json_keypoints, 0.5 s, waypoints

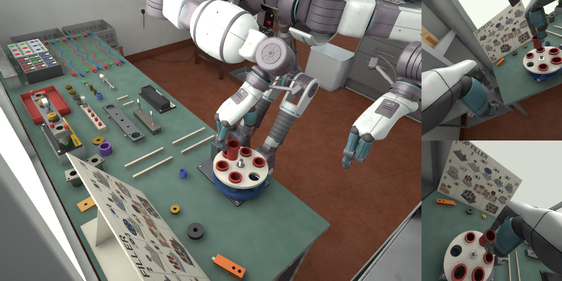R 597 346 185, -1 -1 -100, 98 -19 -1, 19, tips 21 30 153, 23 83 155, 8 55 79. L 416 598 226, 0 1 -100, -100 -9 0, 28, tips 21 -24 153, 22 -92 155, 9 -54 92. Base. Camera 1019 753 710, -48 -57 -67, -78 62 3
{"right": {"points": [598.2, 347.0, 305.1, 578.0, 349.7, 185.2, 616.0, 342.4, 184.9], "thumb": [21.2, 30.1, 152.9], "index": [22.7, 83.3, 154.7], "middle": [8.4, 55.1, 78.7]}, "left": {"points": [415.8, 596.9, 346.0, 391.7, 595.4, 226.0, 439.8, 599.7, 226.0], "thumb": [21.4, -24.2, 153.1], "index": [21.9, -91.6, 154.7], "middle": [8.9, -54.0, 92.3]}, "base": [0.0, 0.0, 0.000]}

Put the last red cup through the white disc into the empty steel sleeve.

{"right": {"points": [562.4, 413.5, 276.7, 549.8, 413.7, 156.8, 574.0, 413.7, 156.7], "thumb": [23.2, 46.2, 148.9], "index": [25.0, 67.5, 150.7], "middle": [8.4, 55.2, 78.6]}, "left": {"points": [416.2, 597.0, 346.1, 391.8, 595.8, 226.2, 439.5, 599.5, 226.0], "thumb": [21.5, -24.3, 153.1], "index": [21.6, -91.2, 154.7], "middle": [8.9, -54.5, 91.8]}, "base": [-0.7, -0.5, 0.000]}
